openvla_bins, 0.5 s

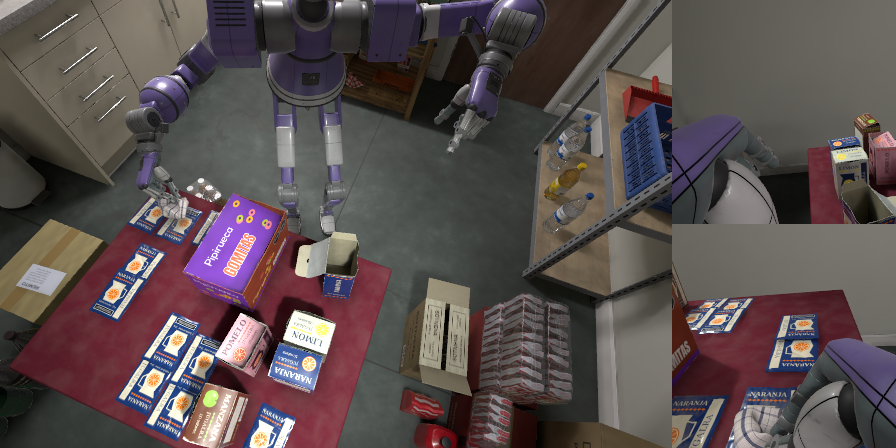R -469 -73 955, 50 68 54, -50 74 -46, 0, tips 15 36 126, 17 50 125, 6 45 63, -11 43 55. L 225 -187 685, -50 59 63, 2 -72 69, 72, tips 15 12 123, 15 -105 124, 7 -44 74, -10 -40 66. Base. Camera 877, 7 -50 -87

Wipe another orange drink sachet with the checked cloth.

127 141 150 128 126 123 0 128 128 128 128 128 128 128 128 128 128 128 128 128 128 128 128 128 128 190 128 128 128 128 128 128 128 128 128 128 128 128 128 128 128
